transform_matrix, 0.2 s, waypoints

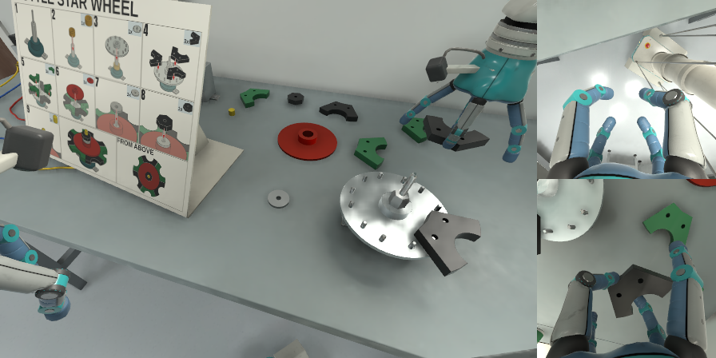R 277 -451 99, -1 3 -100, 36 -93 -3, 30, tips 0 -22 122, 76 0 122, 0 22 121, -76 0 121. L 280 114 129, 0 0 -100, -25 -97 0, 50, tips 0 31 123, 32 0 123, 0 -32 123, -31 0 123. Base. Head -29 47. Camera 146 -38 333, 60 -33 -73, -48 -88 0
right matrix: 0.934 0.356 -0.012 0.277 0.357 -0.934 0.027 -0.451 -0.002 -0.029 -1.000 0.099; gripper: 0.030; thumb: 0.000 -0.022 0.122; index: 0.076 0.000 0.122; middle: 0.000 0.022 0.121; ring: -0.076 0.000 0.121
left matrix: 0.969 -0.247 -0.001 0.280 -0.247 -0.969 0.004 0.114 -0.002 -0.004 -1.000 0.129; gripper: 0.050; thumb: 0.000 0.031 0.123; index: 0.032 0.000 0.123; middle: 0.000 -0.032 0.123; ring: -0.031 0.000 0.123
base: 0.000 0.000 0.000
head: -0.501 0.819

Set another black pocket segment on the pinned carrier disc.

right matrix: 0.800 0.600 -0.021 0.277 0.600 -0.799 0.031 -0.386 0.001 -0.038 -0.999 0.106; gripper: 0.016; thumb: 0.000 -0.005 0.113; index: 0.075 0.000 0.122; middle: 0.000 -0.004 0.108; ring: -0.075 0.000 0.121
left matrix: 0.970 -0.242 -0.006 0.280 -0.242 -0.970 0.005 0.115 -0.007 -0.003 -1.000 0.129; gripper: 0.049; index: 0.031 0.000 0.123; middle: 0.000 -0.031 0.123; ring: -0.032 0.000 0.123
base: 0.000 0.000 -0.001
